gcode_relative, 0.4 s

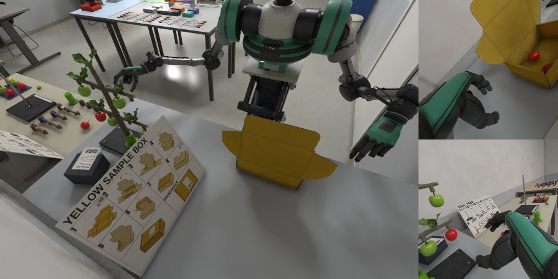R 456 -623 951, 85 9 -51, 30 -89 34, 62, tips 15 8 124, 24 85 125, 7 85 125, -10 40 66, -21 39 60. L 424 414 928, 20 -8 -98, -91 37 -21, 47, tips 15 -16 124, 24 -78 125, 6 -78 125, -9 -40 66, -21 -39 60. Base. Camera 1004 174 1497, -57 -34 -75, -45 89 -6

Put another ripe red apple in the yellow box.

T1 G91 G1 X73.8 Y8.0 Z-12.6 A-0.2 B-16.1 C0.5 S62.6
